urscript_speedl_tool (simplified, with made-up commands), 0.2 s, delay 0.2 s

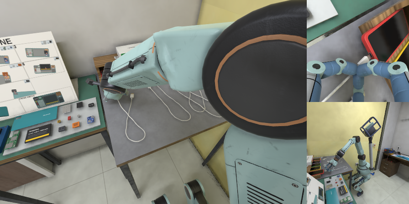R -181 427 464, -28 75 59, 62 -32 71, 0, tips 0 -9 132, 4 3 131, -8 6 132. Base. Head -22 47. Camera 466, 0 73 68, 100 0 0

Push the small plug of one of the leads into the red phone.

speedl(in_tool([0.013, 0.009, 0.015, 0.00, 0.00, 0.00]), a=5)
rq_move(255)
set_thumb([0.000, 0.000, 0.000])
set_index([0.000, 0.000, 0.000])
set_middle([0.000, 0.000, 0.000])
set_base([0.000, 0.000, 0.00])
set_head([0.00, 0.00])
